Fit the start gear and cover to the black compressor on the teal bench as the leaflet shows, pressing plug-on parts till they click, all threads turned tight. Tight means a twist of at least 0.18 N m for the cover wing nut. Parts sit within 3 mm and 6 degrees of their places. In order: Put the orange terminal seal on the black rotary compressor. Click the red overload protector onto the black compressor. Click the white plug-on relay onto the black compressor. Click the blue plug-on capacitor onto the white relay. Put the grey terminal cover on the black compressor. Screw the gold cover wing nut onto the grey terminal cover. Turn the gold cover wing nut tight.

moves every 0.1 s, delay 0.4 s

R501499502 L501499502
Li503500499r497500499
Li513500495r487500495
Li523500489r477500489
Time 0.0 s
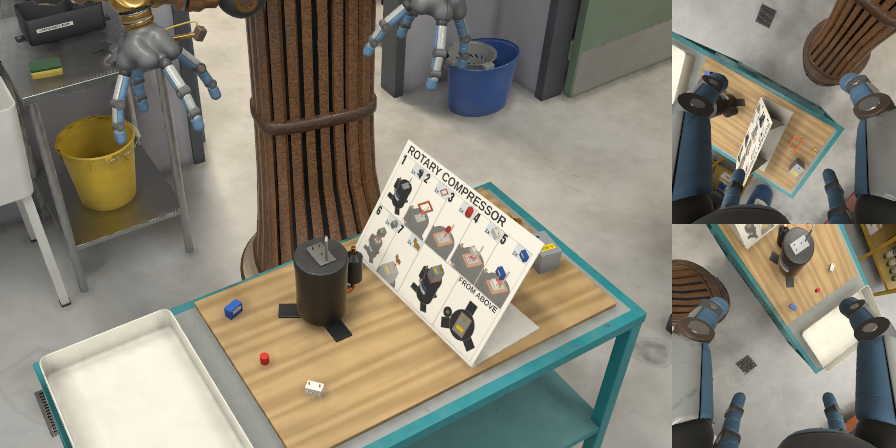C540 R413726604521596481426503433195t500390679i609500679m500609679r391500679e337697693 L538726657473596495479499598195t500610679i610500679m500390679r390500679e640691714

Li529500483r471500483
Li523500484r477500484
Li514500489r486500489
Li507500494r493500494
hold
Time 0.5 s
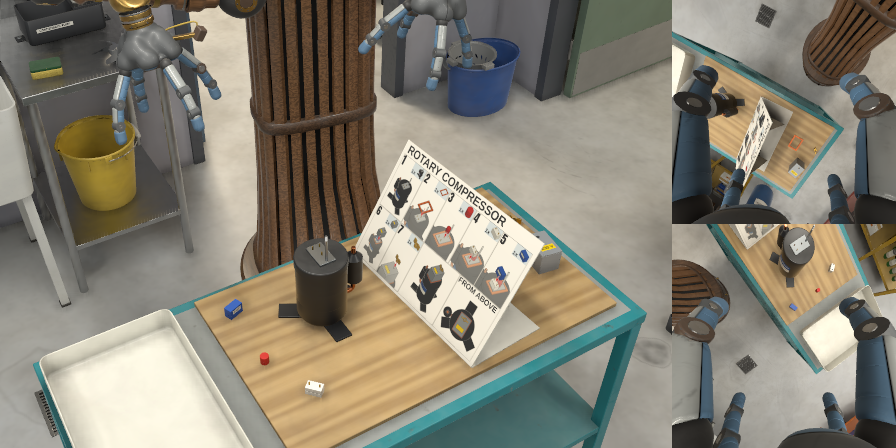C540 R413727604521596481426503433195t500390679i609500679m500609679r391500679e337697693 L538726657473596495479499598195t500610679i626500672m500390679r374500672e640691714

Lt500499500m500501500
L505501500498500499500t500494500m500506500
L511503498496499498500t500489500m500512500
L516506498492496495500t500489500m500512500
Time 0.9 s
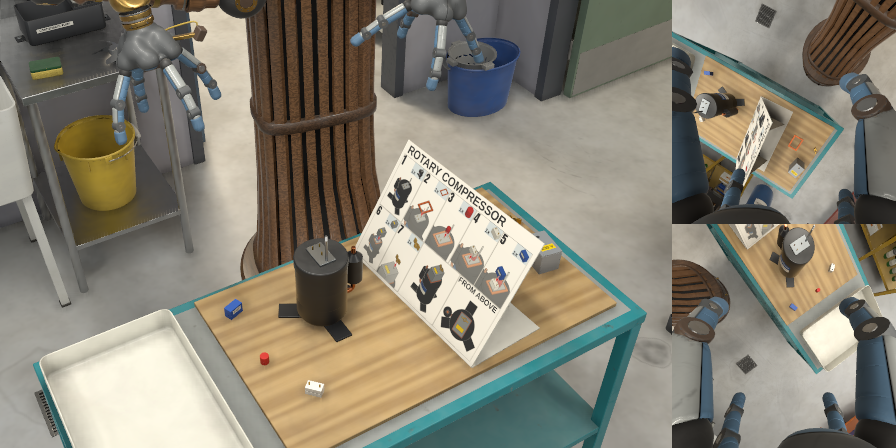C540 R413727604521596481426503433195t500390679i609500679m500609679r391500679e337697693 L538726657473596495479499598195t500610679i645500659m500390679r355500659e640691714

L519510498485494492500t500491500m500511500
L520513499479491489500t500494500m500511500
L520516500476488488500t500495500m500511500
L522522499477484492500t500495500m500511500
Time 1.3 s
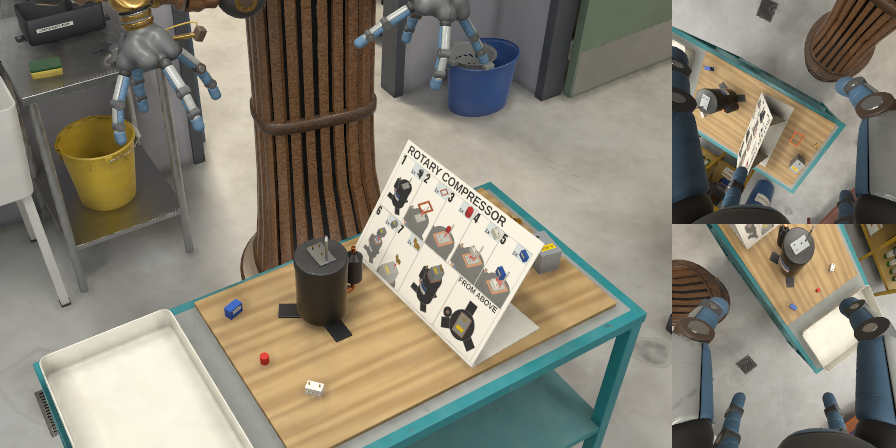C540 R413727604521596481426503433195t500390679i609500679m500609679r391500679e337697693 L542727656476597491477503597182t500601679i646500658m500399679r354500658e641691716

L526530497481480498500t500493500m500511500
L528538495488475507500t500492500m500511500
L528543494494471515500t500492500m500512500
L526546494497469519500t500492500m500512500e516545507
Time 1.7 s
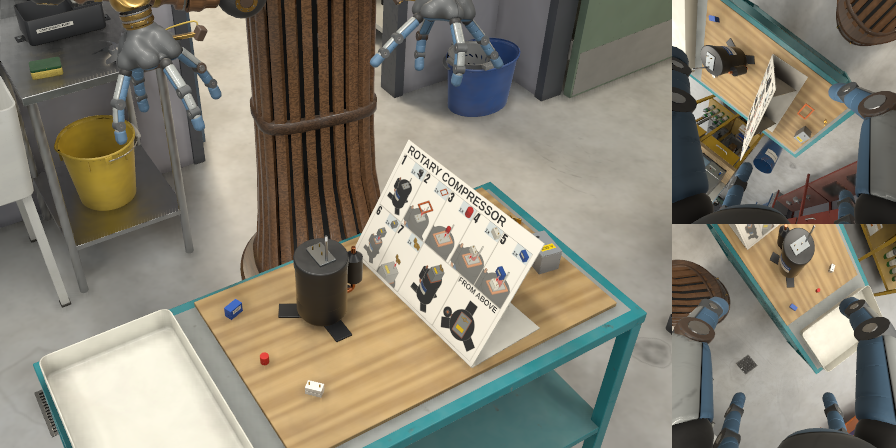C540 R413726604521596481426503433195t500390679i609500679m500609679r391500679e337697693 L551734653495591459466537586160t500593679i646500658m500412679r354500658e646685727

L522546493498467521500t500492500m500512500
L519546492499466522500t500492500m500512500
L517545490499467522500t500492500m500512500
L517545487498467521500t500492500m500512500
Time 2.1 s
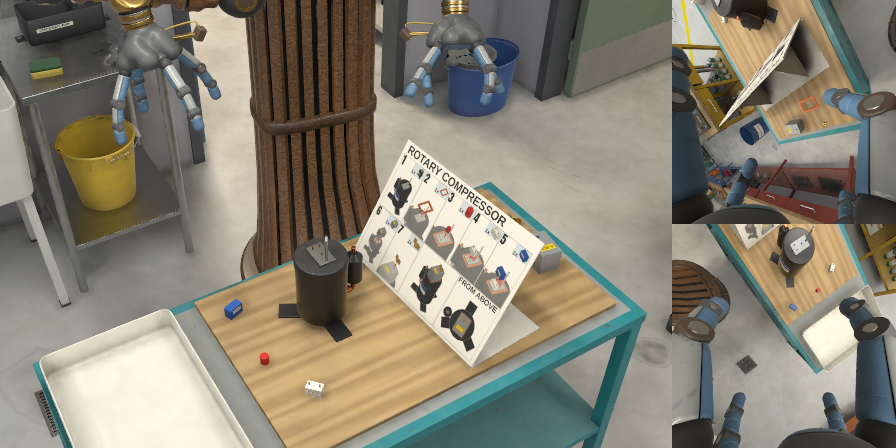C540 R413727604521596481426503433195t500390679i609500679m500609679r391500679e337697692 L563751650504584446430541559138t500583679i646500658m500426679r354500658e652692736

L517546485498467520500t500490500m500512500
L516547482501469519500t500489500m500512500e496557497
L514546479506472517500t500488500m500506500e492550490
L513541478515478513500t500488500m500506500e486529475
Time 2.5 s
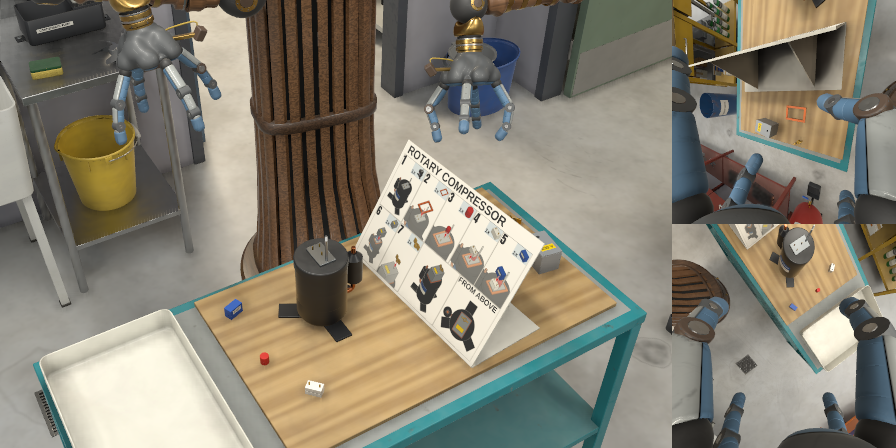C540 R413727604521596481426503433195t500390679i609500679m500609679r391500679e337697693 L571771645503584446402512514114t500573679i646500658m500440679r354500658e657714738

R500499501 L510533479525484508500t500487500e482507459
L507526481528489505500t500487500
L505523482526493503500t500497499i499500501m500506499r501500501
L504520485520496502500t500498500i501500500m500501500r499500500
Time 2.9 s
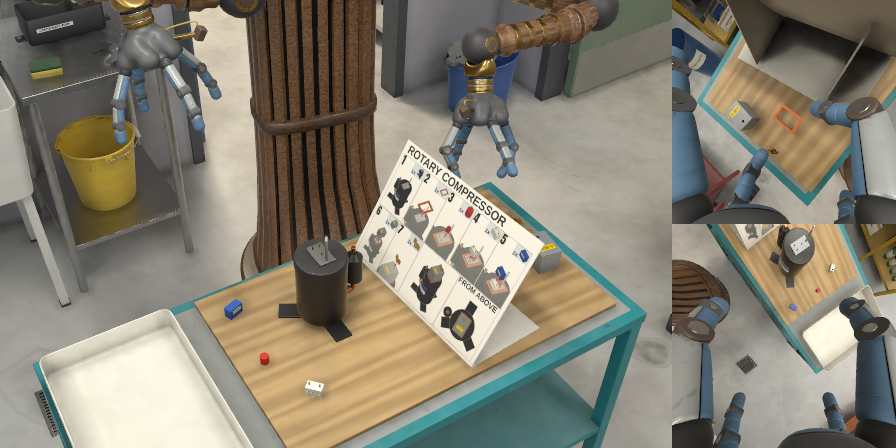C540 R413726604521596481426503433195t500390679i609500679m500609679r391500679e337697693 L578792636503588453406486469089t500560679i646500658m500451679r354500658e656738737

L504518489512498501500t500498500
L503512495505499500500
hold
hold
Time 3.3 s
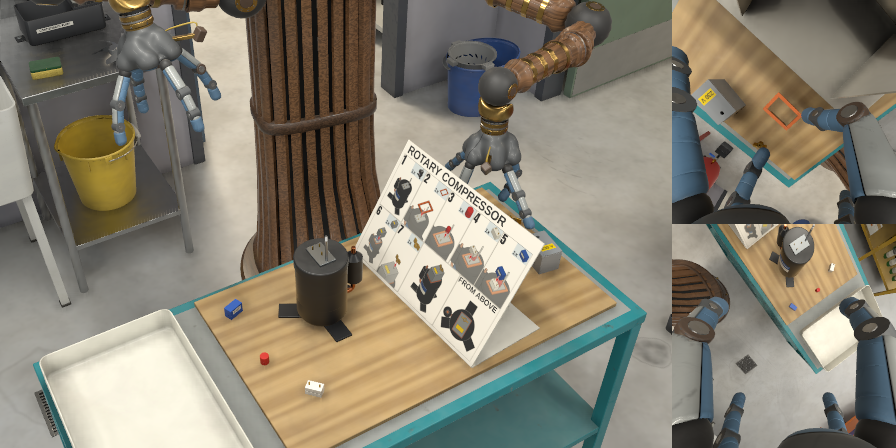C540 R413727604521596481426503433195t500390679i609500679m500609679r391500679e337697693 L581805628500600492413496451073t500548679i645500658m500456679r355500658e647739718

L501499501
L501500500500500500500
hold
hold
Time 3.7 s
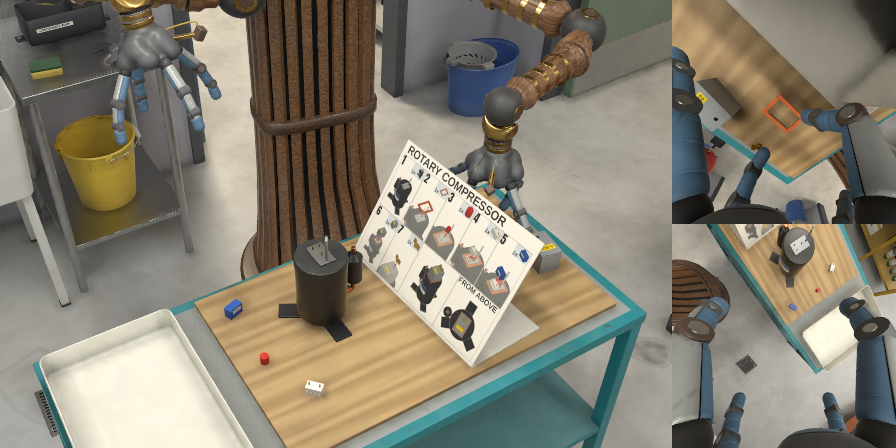C540 R413726604521596481426503433195t500390679i609500679m500609679r391500679e337697693 L581809626500600500414500449071t500546679i645500658m500455679r355500658e642740712

L500499502
hold
hold
hold
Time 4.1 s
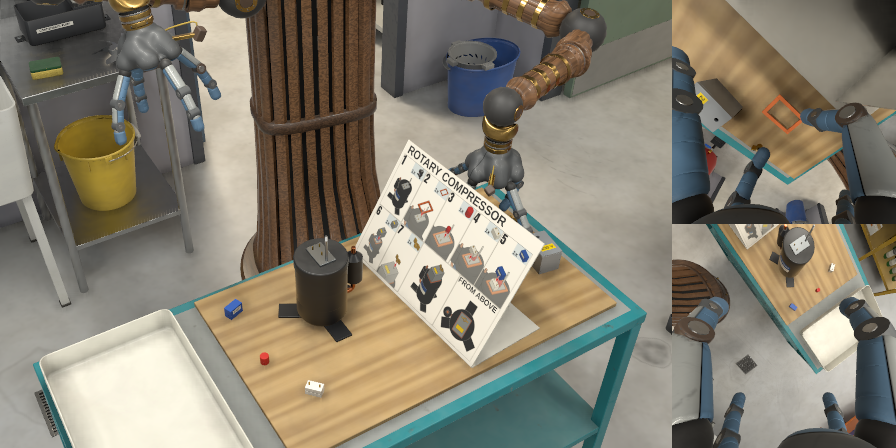C540 R413727604521596481426503433195t500390679i609500679m500609679r391500679e337697693 L581809626500600500414500449070t500545679i645500658m500455679r355500658e642740711

hold
hold
L501499502
hold
L501499502
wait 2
L501506501
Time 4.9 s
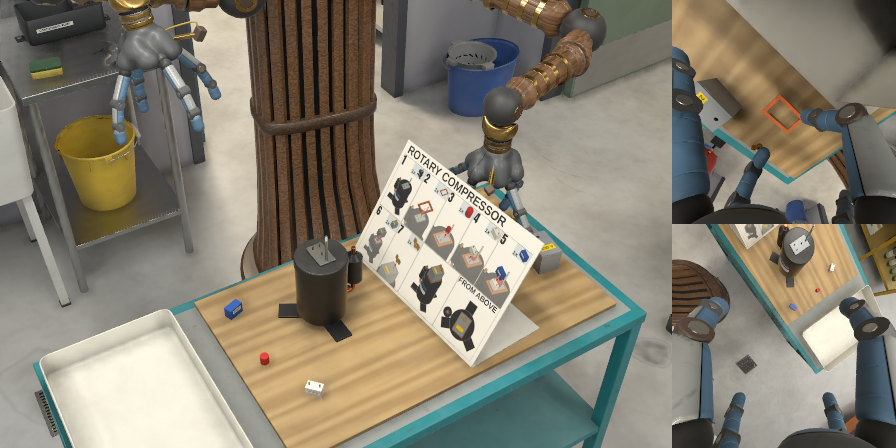C540 R413727604521596481426503433195t500390679i609500679m500609679r391500679e337697693 L581809626500600500414500449070t500545679i645500658m500455679r355500658e642740712

L501514502
L501523502
L501529502
L501530502
L501528502
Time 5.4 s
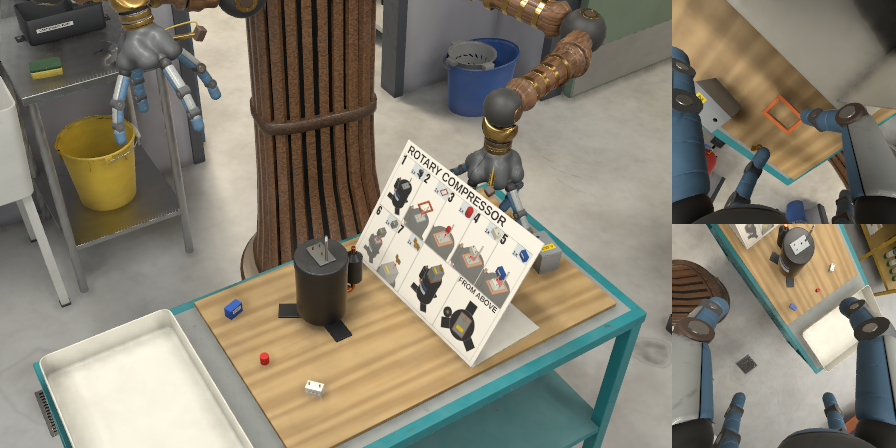C540 R413727604521596481426503433195t500390679i609500679m500609679r391500679e337697693 L581811626500600500414500449070t500545679i645500658m500455679r355500658e642740712

L501521501e496515500
L500514502
L500507502
hold
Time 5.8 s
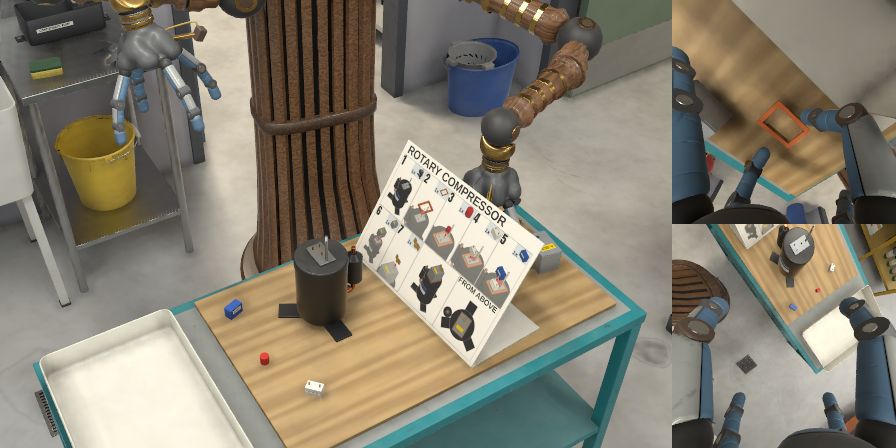C540 R413727604521596481426503433195t500390679i609500679m500609679r391500679e337697693 L582824627500600500414500449070t500545679i645500658m500455679r355500658e642746712

L501499501
hold
Lt500497500m500503500
Lt500491500m500509500
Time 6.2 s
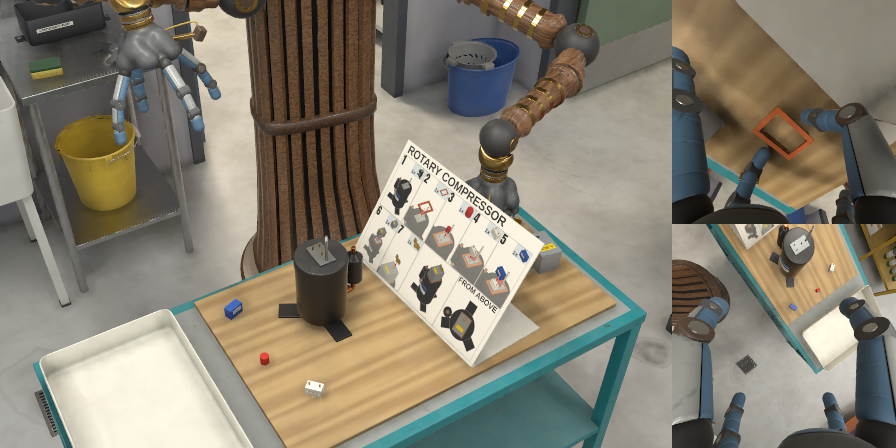C540 R413727604521596481426503433195t500390679i609500679m500609679r391500679e337697693 L582829627500600500414500449070t500545679i645500658m500455679r355500658e641751713

Lt500487500m500512500
Lt500487500m500513500
Lt500498499m500503499
Lt500496497i499500501m500507496r501500501
Lt500493496i495500504m500512494r505500504
Lt500492496i491500508r509500508
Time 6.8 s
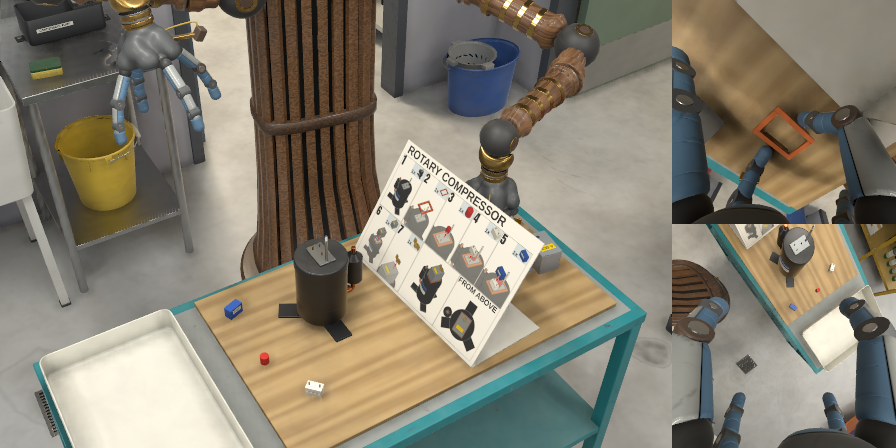C540 R413727604521596481426503433195t500390679i609500679m500609679r391500679e337697693 L582829627500600500414500449056t500538679i645500658m500462679r355500658e641751713

L500498501t500492497i491500507r509500507
L500489501t500492497i492500506m500511496r508500506
L500479502i492500506r508500506
L499467505498500499500i492500505r508500505
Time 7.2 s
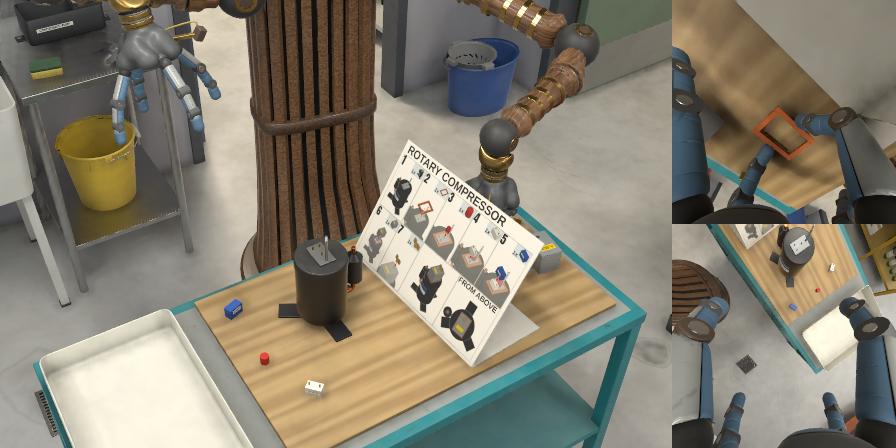C540 R413727604521596481426503433195t500390679i609500679m500609679r391500679e337697693 L582829627500600500414500449050t500535679i644500660m500465678r356500660e641751713

L498459507494499499500i492500505r508500505
L497461509484498497500i496500503r504500503e516489521
L497467511475498496500i495500503r505500503e520497533
L497471512471498495500e520503538
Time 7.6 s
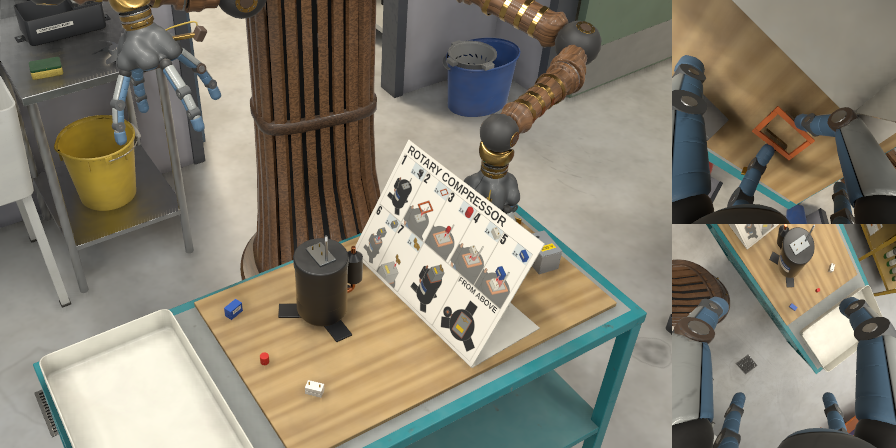C540 R413727604521596481426503433195t500390679i609500679m500609679r391500679e337697693 L582825627500600500414500449049t500534678i634500668m500465678r366500668e641748713

L496469511472498496500i499500500r500500499e516507535
L495461511478498498500i499500500r501500500e511501525
L495453510486497500500i498500501r502500501
L495447509494497501500i496500502r506500503
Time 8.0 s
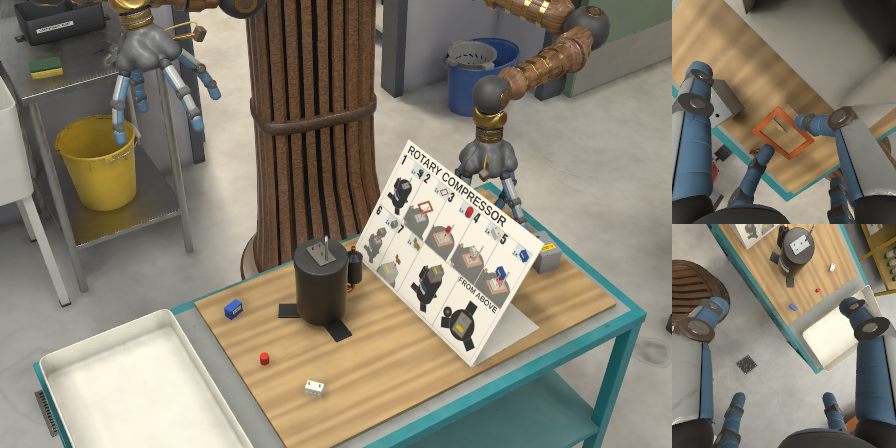C540 R413727604521596481426503433195t500390679i609500679m500609679r391500679e337697693 L580808629505597477415492448049t500534678i627500672m500465679r373500672e648743722

L495444509499497501500
L495442510500498501500
L495442511i498500501r503500501
L494443512
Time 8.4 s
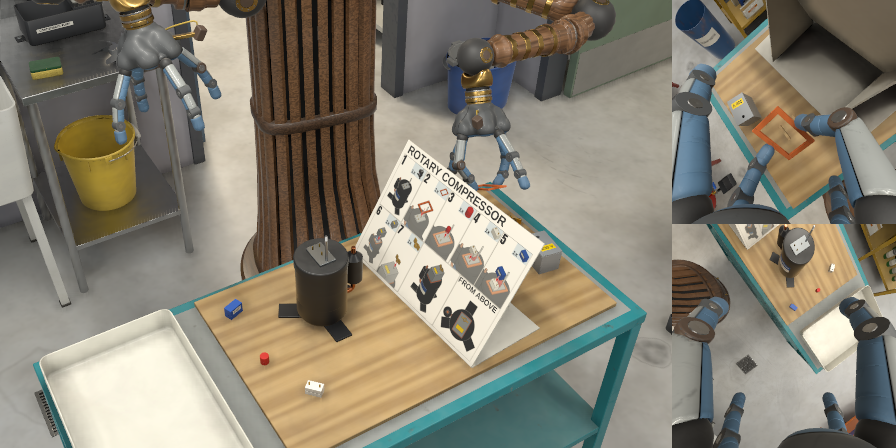C540 R413726604521596481426503433195t500390679i609500679m500609679r391500679e337697693 L579790633510584446416478450049t500534678i623500674m500465679r376500674e654742734

L493444512
L494450509i498500500r502500501
L496458505501500501500
L500471500i498500501
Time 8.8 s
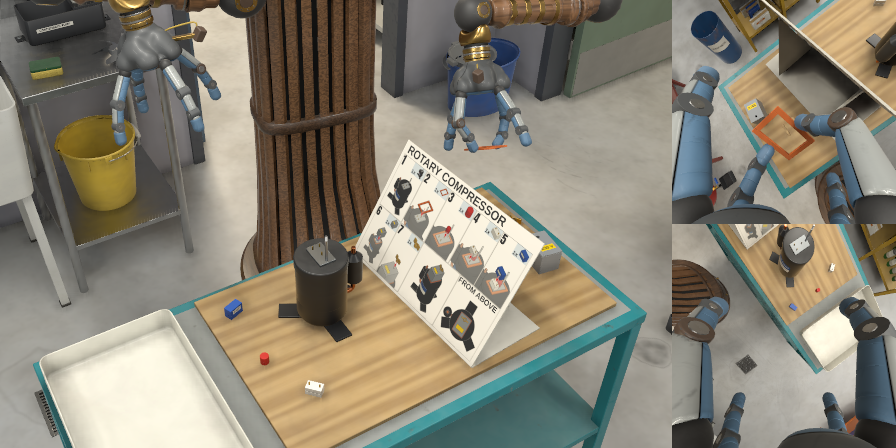C540 R413727604521596481426503433195t500390679i609500679m500609679r391500679e337697693 L576765637510583445418476448049t500534678i620500675m500465679r382500676e655727731

L503483496e498497495
L504493496e499501497
Le500501499
hold
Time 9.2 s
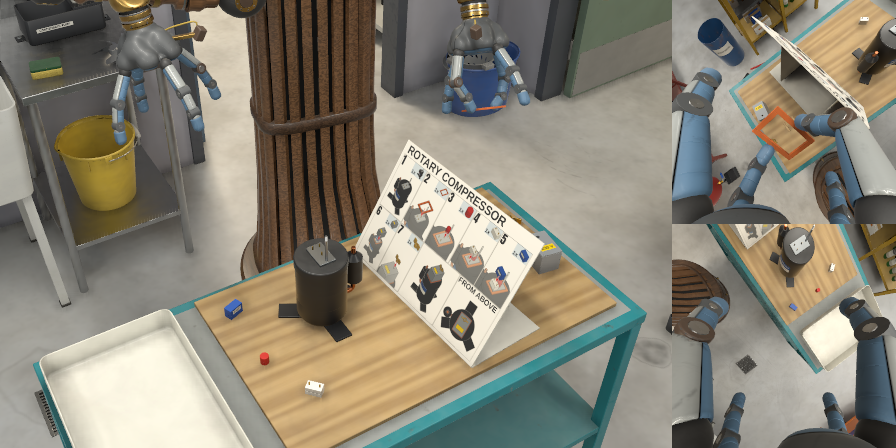C540 R413727604521596481426503433195t500390679i609500679m500609679r391500679e337697693 L574744640510583445418476448049t500534678i617500676m500465679r384500677e653713729

hold
hold
hold
B502496499
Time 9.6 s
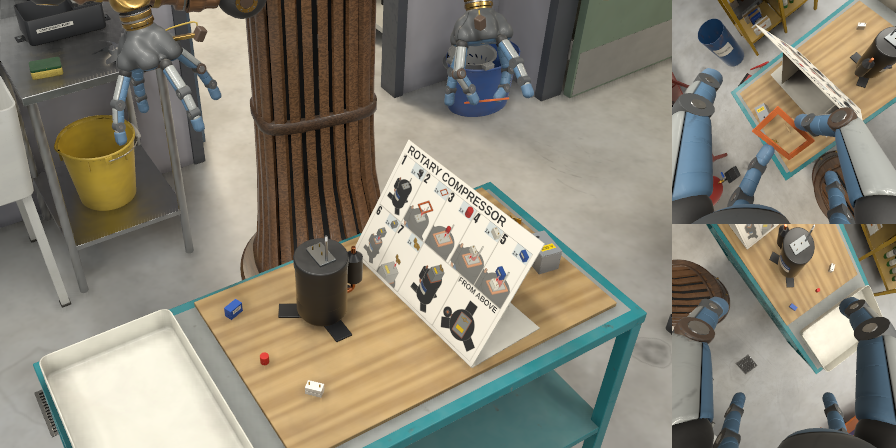C540 R413727604521596481426503433195t500390679i609500679m500609679r391500679e337697693 L575739638510583446418475448049t500534678i617500677m500465679r385500677e653712728

B505488498
B509478497
B512470496
B515463495
